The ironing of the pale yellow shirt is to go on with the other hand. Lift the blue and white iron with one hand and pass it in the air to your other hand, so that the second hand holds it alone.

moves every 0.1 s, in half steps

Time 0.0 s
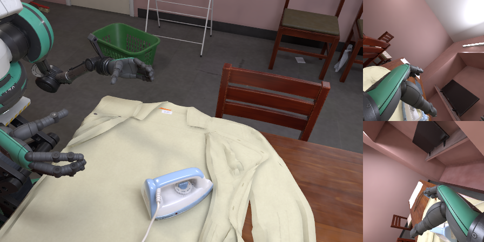C541 R455611363588498547546521414096t515488623i521606624m504606625r487607622l472604602e372687366 L470637459527490404407521471096t515512623i521394624m504394625r487393622l472396602e372694532

hold
hold
Ri501500500r500489501l500498501
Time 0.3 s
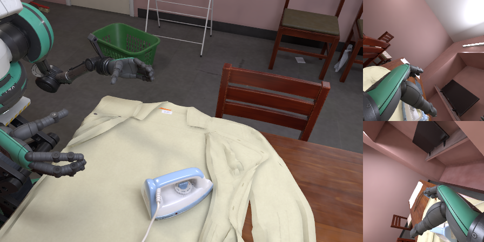C541 R455611363588498547546521414096t515488623i521606624m504606625r487606622l472604602e372687366 L470637459527490404407521471096t515512623i521394624m504394625r487393622l472396602e372694532

Ri502500500m501500500r500458494l502476507
Rm502500500r502437467l506446496
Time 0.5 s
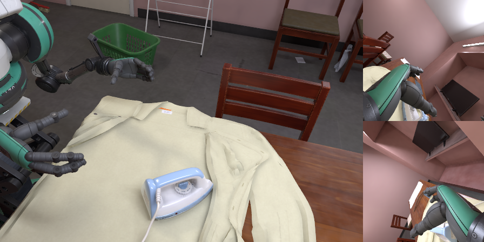C541 R455611363588498547546521414096t515488623i523605624m505606625r487575619l473587608e372687366 L470637459527490404407521471096t515512623i521394624m504394625r487393622l472396602e372694532

Rm502500500r503451448l507440468
Ri501500500l505464455
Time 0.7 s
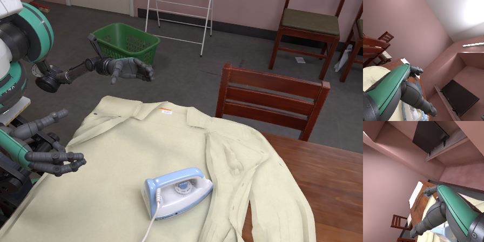C541 R455611363588498547546521414096t515488623i523606624m506606625r490540579l478540585e372687366 L470637459527490404407521471096t515512623i521394624m504394625r487393622l472396602e372694532

Rl501490466
Rl500501485
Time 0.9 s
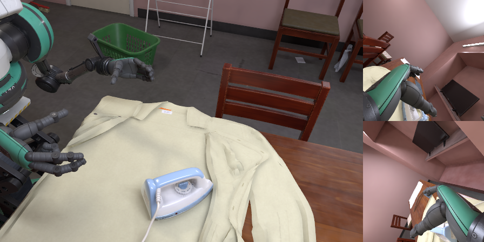C541 R455611363588498547546521414096t515488623i524605624m506606625r490539571l479538564e372687366 L470637459527490404407521471096t515512623i521394624m504394625r487393622l472396602e372694532

Rr500500498l500501496
Rr500501496l500501497
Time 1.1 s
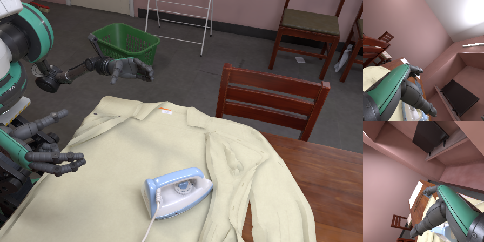C541 R455611363588498547546521414096t515488623i524605624m506606625r490539569l479539561e372687366 L470637459527490404407521471096t515512623i521394624m504394625r487393622l472396602e372694532

Rr500501496 Li501500500r500511501l500502501
Li502500500m501500500r500542494l502524507
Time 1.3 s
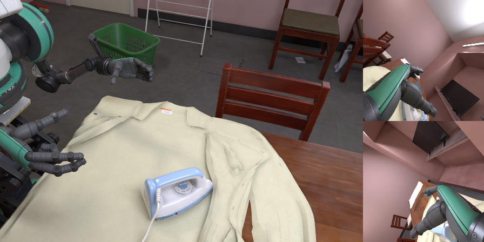C541 R455611363588498547546521414096t515488623i524605624m506606625r490540567l478539560e372687366 L470637459527490404407521471096t515512623i522395624m504394625r487402622l472398604e372694532

Li502500500m502500500r502563467l506554496
Lr503549448l507560468
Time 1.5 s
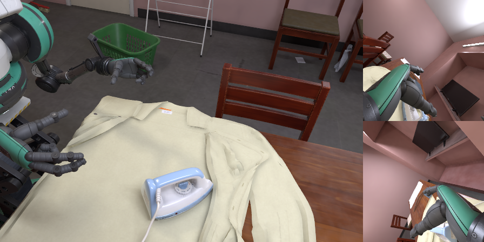C541 R455611363588498547546521414096t515488623i524605624m506606625r490540566l478539559e372687366 L470637459527490404407521471096t515512623i523395624m505394625r489452601l476440605e372694532

Lr502521458l504536455
Ll501510466
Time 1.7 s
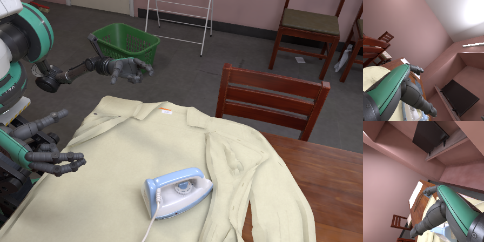C541 R455611363588498547546521414096t515488623i524605624m506606625r490540566l478539559e372687366 L470637459527490404407521471096t515512623i523394624m506394625r490461572l478462569e372694532

Ll500499487
Ri500498501 Li500502501r500499495l501499494
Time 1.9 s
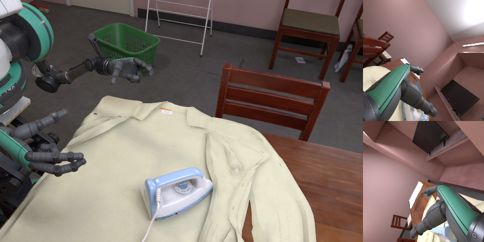C541 R455611363588498547546521414096t515488623i524605624m506606625r490540566l478539559e372687366 L470637459527490404407521471096t515512623i523395624m506394625r490461570l478462563e372694532

R505506507497500505500t500506501i500491501m500494500 L504498499504502501500t500494501i500509501m500506500r500499496
R515516516491502509500t500511501i500486501m500488500 L514498498512504500500t500489501i500514501m500512500
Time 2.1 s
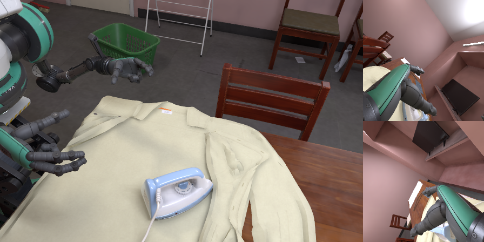C541 R455611364588500547546521414094t515492624i524598626m506602625r490540566l478539559e372687365 L470637459526492404406521472094t515508624i523402626m506398625r490460566l479461560e373694533

R529528530484502517500t500512501i500488500m500488500 L526496496522508500500t500488501i501512500m500512500
R541540542477502524500t500506500i500497500m500490500 L535496492531512503500t500494500i501503500m500510500
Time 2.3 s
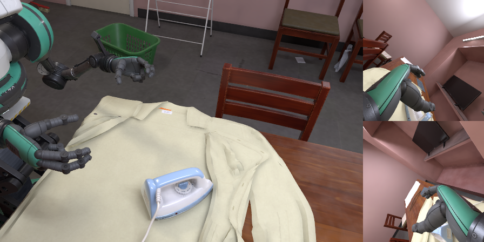C541 R458615367588509546544519412078t515500624i524591626m506594625r490540566l478539559e372686364 L473637459523500403405524477078t515500624i524409626m506406625r490460566l479461560e378693536

R548548547474504530500t500505500i500498500m500495500 L539494492537514504500t500495500i500502500
R548550547473504533500t500504500i500498500m500499500 L541494491541514502500t500495500i500502500m500501500
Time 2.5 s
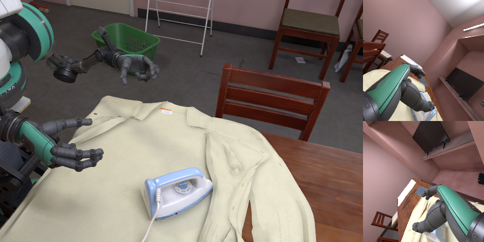C541 R463621372587522543541515410074t515502624i524590626m506591625r490540566l478539559e374684362 L477637457518513403404525485074t515498624i524409626m506410625r490460566l479461560e388688542

R546548547473504531500t500515501i500492500m500495500r500500498l501500498 L541494491541512502500t500485501i499508500m500505500r500500498l500500498
R546548545471504531500t500503500i500499500m500498500r500501500l501500500 L543492491539512502500t500497500i500501500m500502500r500500499l500499500
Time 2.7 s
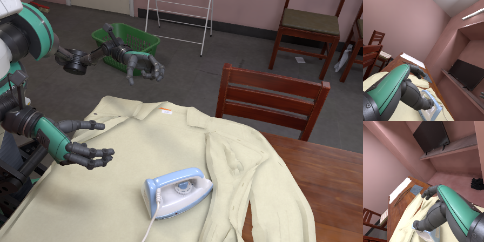C541 R468626377585536539538510408063t515509625i524586626m506589625r490540565l479539558e378681360 L481637457514527405404526493063t515490625i523414626m506412625r490460565l479461559e397682548

R545548543473504531500t500498500r500500501 L541492491539514504500t500502500m501500500r500500501l500500501
R545546541473504533500m500501500r500500501l500500501 L543494491541514504500r500500501l500500501
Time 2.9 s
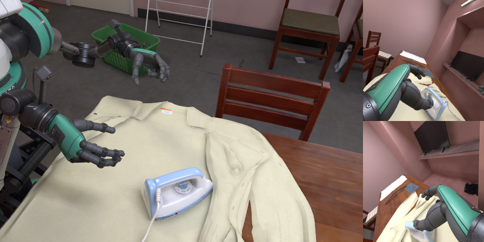C541 R472632381581548534536505407067t515506625i524588626m506588625r490540566l479539559e382678360 L485637456509539409403525501067t515494625i524412626m506411625r490460566l479461560e406675551

R543546540473502533500 L541494491541514504500t500503500m500499500
R541546538473502531500 L541494489539512502500
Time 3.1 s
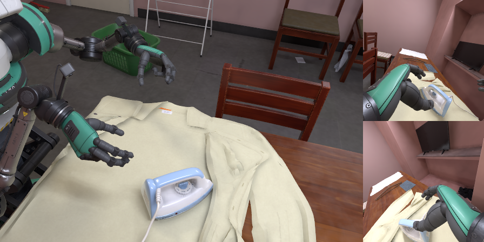C541 R477637384575560527535500406069t515505625i524589626m506589625r490540566l479539559e387675360 L489637455504552415403523509069t515495625i524411626m506411625r490460566l479461560e414668551

R540546536473502531500 L541494487539512502500
R538544536473504531500 L541494487539514502500
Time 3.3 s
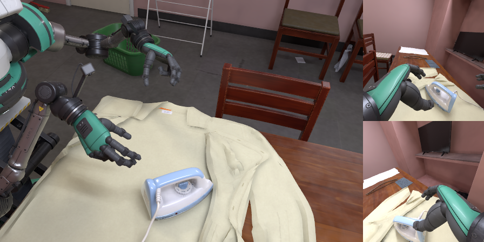C541 R480642387568570520534494406069t515505625i524589626m506589625r490540566l479539559e392672362 L493637454501563422404521516069t515495625i524411626m506411625r490460566l479461560e421662549

R538544534473504533500 L541492487539514502500
R538544532473504531500 L541494487539514502500
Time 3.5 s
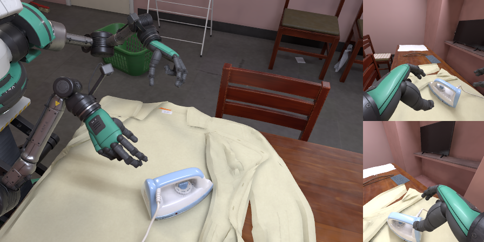C541 R484647390560579512533489406069t515505625i524589626m506589625r490540566l479539559e397669365 L497637453496573431404517524069t515495625i524411626m506411625r490460566l479461560e428658545

R537544530473502531500 L540494485539514502500
R535544529474502530500 L540494485541514502500
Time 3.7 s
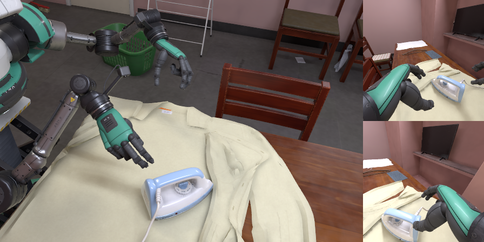C541 R487652393552586503534483407069t515505625i524589626m506589625r490540566l479539559e401666368 L501637452492581442406513531069t515495625i524411626m506411625r490460566l479461560e434653540

R533542527474504530500e540464532 L540494485541512502500
R532542525473504531500 L540496485539512502500
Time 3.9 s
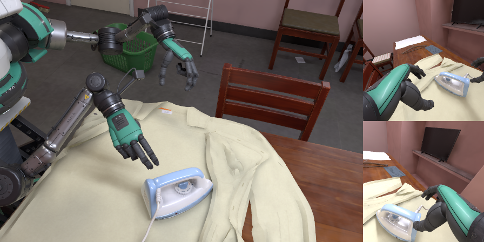C541 R490657395542590494534478409069t515505625i524589626m506589625r490540566l479539559e405663371 L505637451489588455407507536069t515495625i524411626m506411625r490460566l479461560e439648534

R527536520476504528500 L540498485539512502500
R521528515481502521500 L542498485539512502500
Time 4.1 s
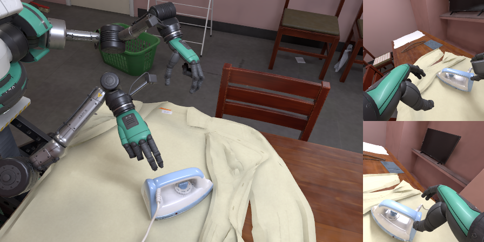C541 R493660397533593486535474410069t515505625i524589626m506589625r490540566l479539559e408659375 L510637450486594467409501541069t515495625i524411626m506411625r490460566l479461560e443642527

R511516508488500512500 L536496486535512503500
R505508503495500505500 L526496488527510502500
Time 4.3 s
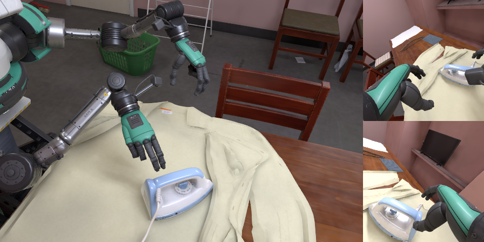C541 R493662397530594482536472411069t515505625i524589626m506589625r490540566l479539559e410658377 L513637449484596479411495544069t515495625i524411626m506411625r490460566l479461560e446636520

L515498494516506499500
hold
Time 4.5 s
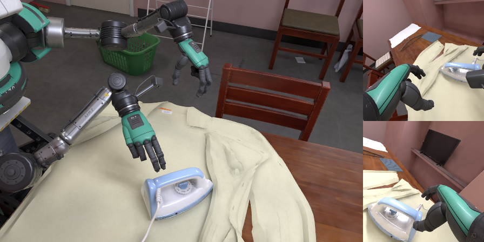C541 R493662397530594482536472411069t515505625i524589626m506589625r490540566l479539559e410658377 L514637449484597484411493546069t515495625i524411626m506411625r490460566l479461560e447633516

hold
hold
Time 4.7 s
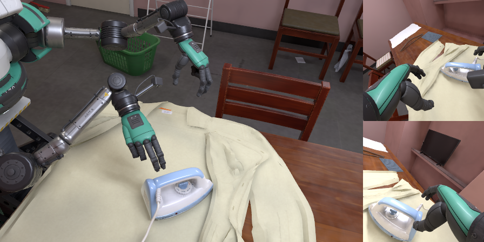C541 R493662397530594483536472411069t515505625i524589626m506589625r490540566l479539559e410658377 L514637449484597484411493546069t515495625i524411626m506411625r490460566l479461560e447633516

hold
R505516495t500502500i500498500m500497500 L500498498
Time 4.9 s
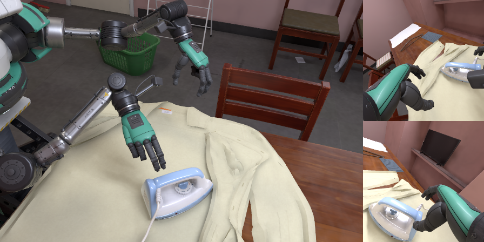C541 R494662397530594483536472411069t515505625i524589626m506589625r490540566l479539559e410658377 L515637449484597484411493546069t515495625i524411626m506411625r490460566l479461560e447633516

R511532490t500503500i500496500m500495500
R516548485t500504500m500495500 L500498500502500500500
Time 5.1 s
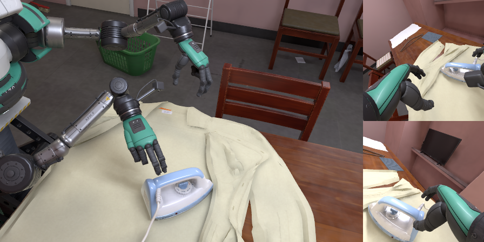C541 R495666396530594483536472411064t515507625i524586626m506585625r490540566l479539559e409659377 L515637449484597484411493546069t515495625i524411626m506411625r490460566l479461560e447633516

R520554485500498500500t500503500i500496500m500495500 L500500500
R520558487t500503500i500496500m500495500
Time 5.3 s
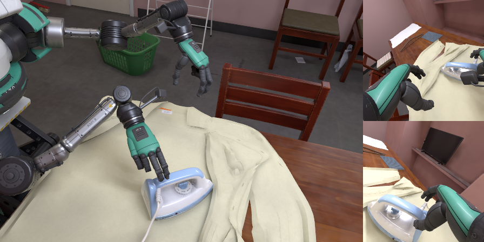C541 R497672394530594483537472411060t515508625i524584626m506582625r490540566l479539559e408661377 L515637449484598485411493546069t515495625i524411626m506411625r490460566l479461560e448632516

R518558487t500503500i500496500m500495500
R517550489t500503500i500495500m500495500
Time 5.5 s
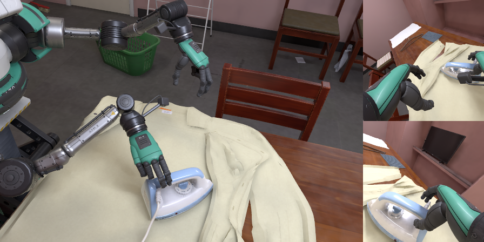C541 R499678393530594483537472411055t515510625i524581626m506579625r490540566l479539559e407663377 L515637449484598485411493546069t515495625i524411626m506411625r490460566l479461560e448632516

R515542492t500504500i500495500m500495500
R509532494t500504500i500495500m500495500
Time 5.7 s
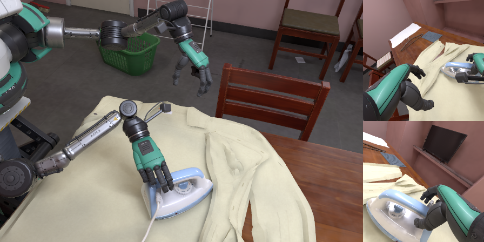C541 R500682392530594483537472411049t515513625i524578626m506576625r490540566l479539559e407664378 L515637449484598485411493546069t515495625i524411626m506411625r490460566l479461560e448632516

R506522497t500504500i500494500m500495500
R504512497t500504500i500494500m500495500
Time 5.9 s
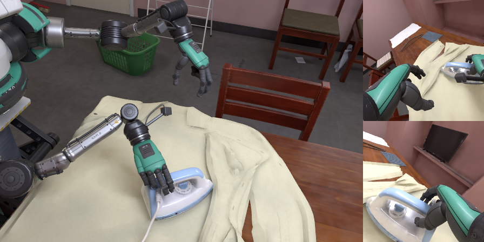C541 R501684392530594483537472411043t515515625i524574626m506573625r490540566l479539559e406665378 L515637449484598485411493546069t515495625i524411626m506411625r490460566l479461560e448632516

Rt500505500i500494500m500495500
R500500500498500500500t500505500i500494500m500495500
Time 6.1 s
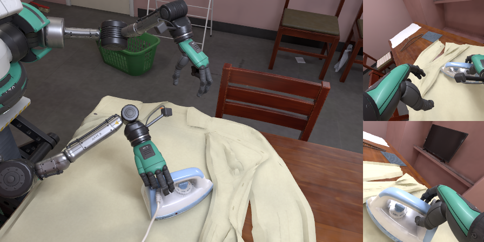C541 R501684392530594483537472411037t515518625i524570626m506569625r490540566l479539559e406665378 L515637449484598485411493546069t515495625i524411626m506411625r490460566l479461560e448632516

Rt500505500i500494500m500495500
Rt500505500i500494500m500495500
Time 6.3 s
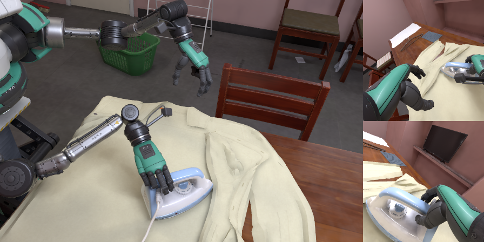C541 R501684392530594482537472411030t515521625i524566626m506566625r490540566l479539559e406665378 L515637449484598485411493546069t515495625i524411626m506411625r490460566l479461560e448632516

Rt500506500i500494500m500495500
Rt500506500i500494500m500495500
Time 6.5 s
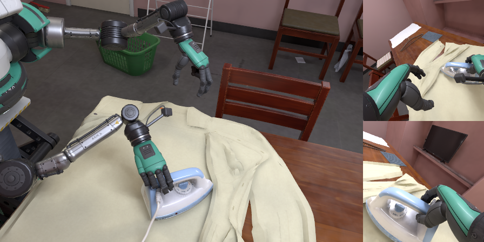C541 R501684392530594482537472412024t515524625i524562626m506563625r490540566l479539559e406665378 L515637449484598485411493546069t515495625i524411626m506411625r490460566l479461560e448632516

Rt500506500i500494500m500495500
Rt500501500i500498500m500495500
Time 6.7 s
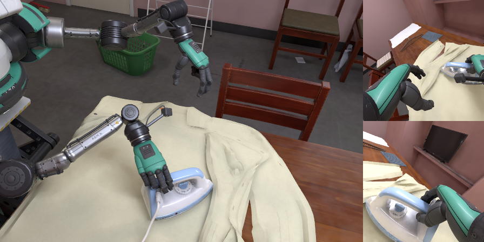C541 R501684392530594482537472412021t515525625i524561626m506560626r490540566l479539559e406665378 L515637449484598485411493546069t515495625i524411626m506411625r490460566l479461560e448632516

Rt500500499i500499499m500494500
Rt500508498i499494498m500498499
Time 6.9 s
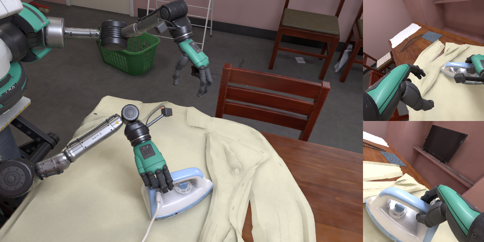C541 R501684392530594482537472412020t515524625i524561626m506557626r490540566l479539559e406665378 L515637449484598485411493546069t515495625i524411626m506411625r490460566l479461560e448632516

Rt501519495i498490497m500496497r500500498l500500498
Rt502527492i498486496m500492495r500500497 L498498500
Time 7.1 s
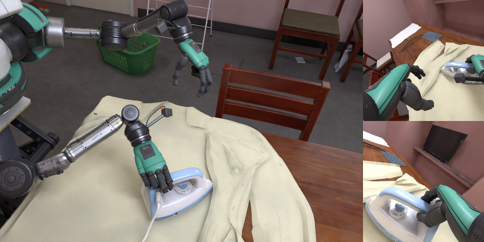C541 R501685392529594482537472411014t515529624i524560626m506557625r490540565l479539558e406665378 L515637449484598485411493546069t515495625i524411626m506411625r490460566l479461560e448632516

Rt503527491i498484494m499490494r500500497l501500497
R498492500t503522493i497484494r500500497
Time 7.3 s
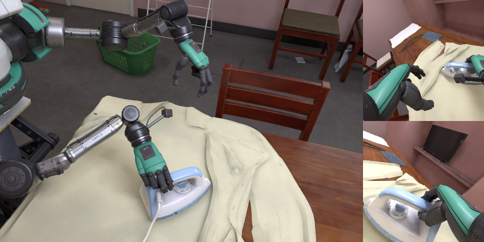C541 R501685392529594482537472412008t514533623i525558625m506554623r490540563l479539557e406665378 L515637449484598485411493546069t515495625i524411626m506411625r490460566l479461560e448632516

R496488503t504520493i496484494m500493497r500500497l501501498e503492493
R496486503m500494497r500500497l500500498
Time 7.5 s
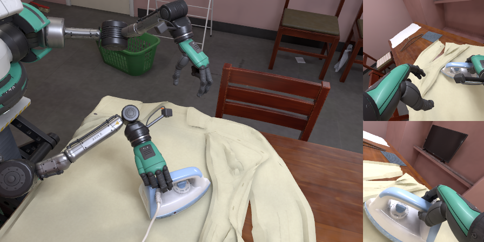C541 R501685392529594482537471412008t514533623i523558626m506553623r490540561l479540555e406664378 L515637449484598485411493546069t515495625i524411626m506411625r490460566l479461560e448632516

Rm500495498r500500497l500500498
hold
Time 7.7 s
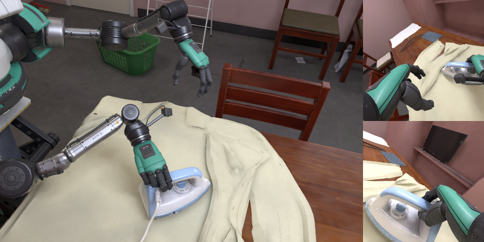C541 R501684392529594482537471412008t514533623i523559626m506553623r490540560l479540554e407664378 L515637449484598485411493546069t515495625i524411626m506411625r490460566l479461560e448633516

Rr500501497l500501498
R498492500
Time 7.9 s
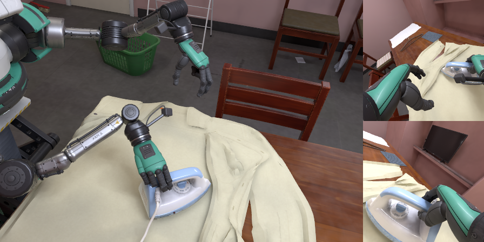C541 R501684392529594482537472412008t514533623i522559626m506553623r490541559l479540553e407664378 L515637449484598485411493546069t515495625i524411626m506411625r490460566l479461560e448632516

R498490500
R500482502i498483493r500501498l500501498
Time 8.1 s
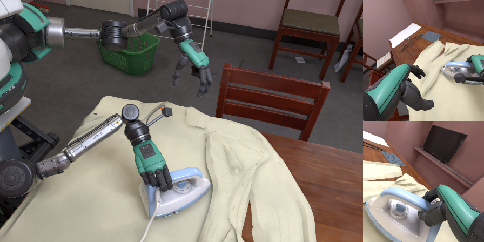C541 R501684392529594482537471412008t514533623i523559626m506553623r490541558l479541552e407664378 L515637449484598485411493546069t515495625i524411626m506411625r490460566l479461560e448632516

R503472504
R505452507502500498500
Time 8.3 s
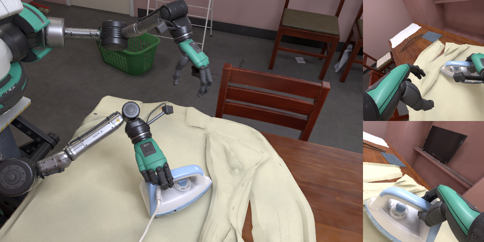C541 R502681392529594482537472412008t514533623i523558625m506553623r490542557l478541551e407663378 L515637449484598485411493546069t515495625i524411626m506411625r490460566l479461560e448632516

R505440507502498498500r499501499
R505434507501488496500 L494500489
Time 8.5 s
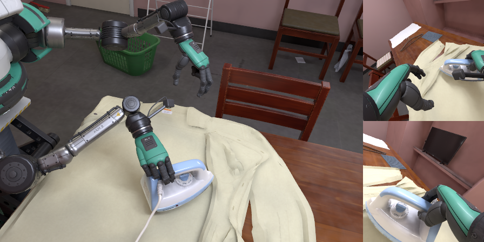C541 R502675393530594483538472412008t514533623i523558625m506553623r490543557l478541551e409661378 L515637449484598485411493545069t515495625i524411626m506411625r490460566l479461560e448632516

R501442506499476496500 L492500475
R499446504497468494500 L487500456
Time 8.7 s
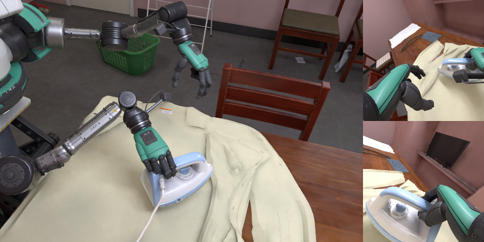C541 R503670393532593485545471416008t514533623i523558625m506553623r489543556l478541551e409660377 L514637446484598485411493546069t515495625i524411626m506411625r490460566l479461560e448633515

R497450505497466494500 L483500444
R493452505497464494500 L480500438
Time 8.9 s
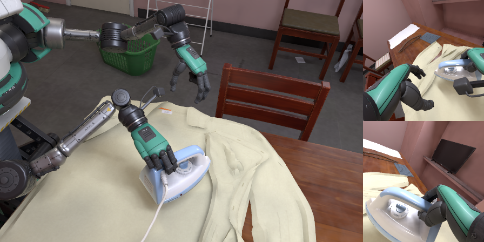C541 R503666394535593488555469422008t514533623i523558625m506553623r489543556l478541551e407660373 L512637440484598485411493546069t515495625i524411626m506411625r490460566l479461560e448632512

R491456506497464494500e481496456 L480500436
R488460504497466494500e479496455 L482500436
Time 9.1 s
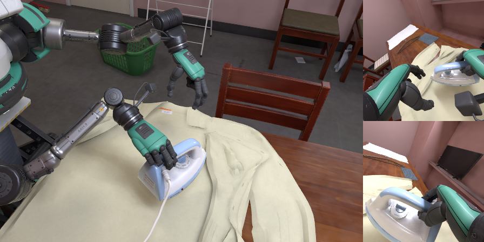C541 R502663395538592491563467430008t514533623i523558625m506553623r489543556l478541551e406659369 L511638433484598485411492546069t515495625i524411626m506411625r490460566l479461560e448632508

R486464502499466494500e477498457 L482502436
R482468503499466494500e475502459 L482502436
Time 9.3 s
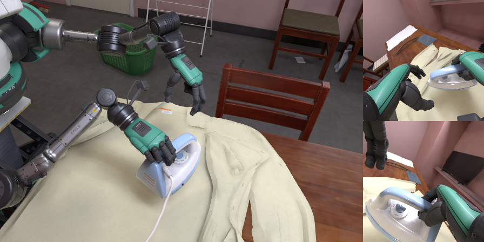C541 R501660395540592495571466438007t515533623i523558625m506553623r489543556l478541551e403659365 L509638427484598485411493546069t515495625i524411626m506411625r490460566l479461560e448631504

R480470503497466496500 L482502436
R480474503497470496500 L480500436
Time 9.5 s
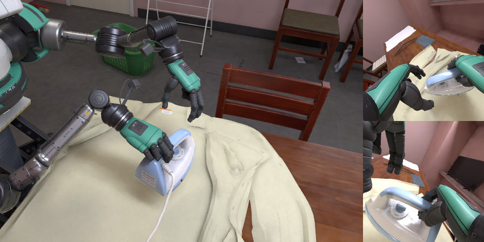C541 R499658395541591498577464447007t515533623i523558625m506553623r489543556l478541551e401659361 L507638420484598485411492546069t515495625i524411626m506411625r490460566l479461560e448631499

R482480503499474496500t504520493m500497498 L480500438
R486484502499480496500 L484500448
